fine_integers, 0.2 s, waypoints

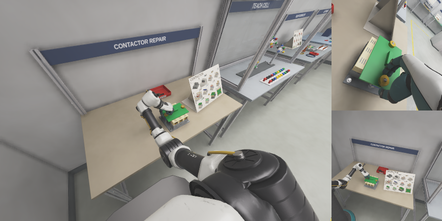R 517 -328 115, 1 0 -100, -11 -99 0, 37, tips 14 21 124, 24 72 126, 7 73 125, -10 40 64, -21 40 56. Base. Head -32 46. Camera 61 -45 709, 59 -36 -72, -52 -85 0
51713,-32794,11491,-31342,1798,-82,3682,1369,2087,12429,2361,7229,12552,669,7309,12531,-954,3982,6377,-2134,3962,5626,0,0,0,-5498,8007

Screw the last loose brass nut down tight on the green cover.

51732,-32841,12104,-31341,1788,-83,3642,1401,2103,12450,2369,7255,12520,674,7267,12539,-976,4013,6528,-2121,3967,5761,6,2,4,-5493,8007
